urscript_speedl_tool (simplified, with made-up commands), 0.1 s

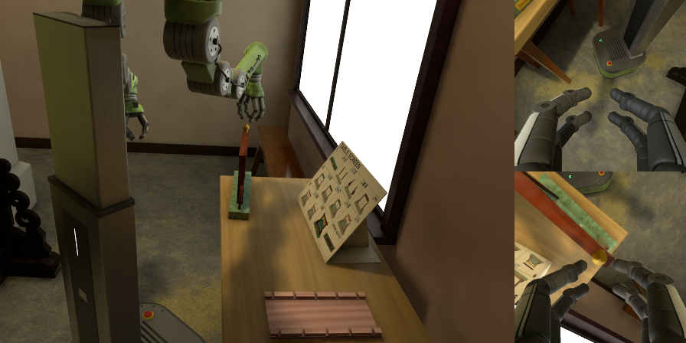R 15 533 1626, -1 100 0, -68 -1 73, 34, tips 18 -24 146, 18 25 147, -18 25 146, -18 -25 146. L -470 684 1697, 26 85 -45, -87 1 -49, 24, tips 19 20 146, 18 -20 147, -18 -20 146, -18 20 147. Base. Camera 842, 4 43 90, 100 -8 0

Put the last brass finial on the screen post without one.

right: speedl(in_tool([0.000, 0.000, -0.051, 0.00, 0.00, 0.00]), a=5)
right: rq_move(186)
right: set_thumb([0.000, 0.000, 0.000])
right: set_index([0.000, 0.000, 0.000])
right: set_middle([0.000, 0.000, 0.000])
right: set_ring([0.000, 0.000, 0.000])
left: speedl(in_tool([0.000, 0.000, 0.000, 0.00, 0.00, 0.00]), a=5)
left: rq_move(207)
left: set_thumb([0.000, 0.000, 0.000])
left: set_index([0.000, 0.000, 0.000])
left: set_middle([0.000, 0.000, 0.000])
left: set_ring([0.000, 0.000, 0.000])
set_base([0.000, 0.000, 0.00])
